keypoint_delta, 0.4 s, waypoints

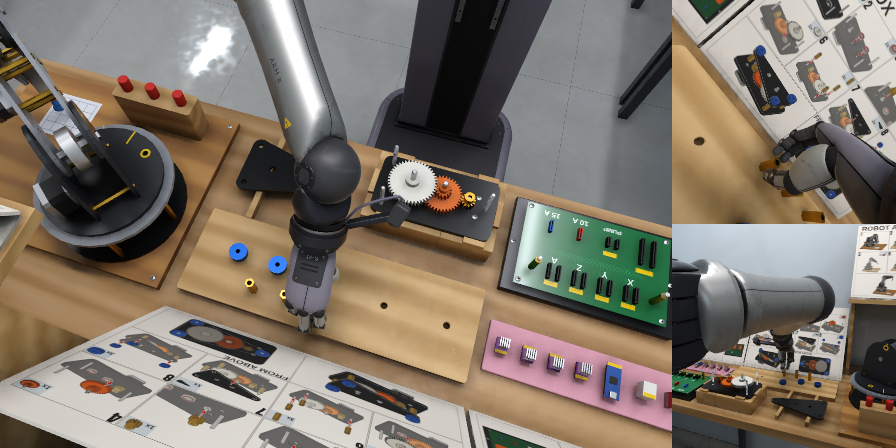R -32 617 166, 0 100 0, -28 0 -96, 18, tips 13 24 105, 20 55 106, 5 55 105, -8 34 55. Base. Camera 661, -2 91 42, 100 2 0

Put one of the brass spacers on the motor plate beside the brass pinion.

R500501500498501490503501509t500505500i500494500m500495500r500500499 B500500500
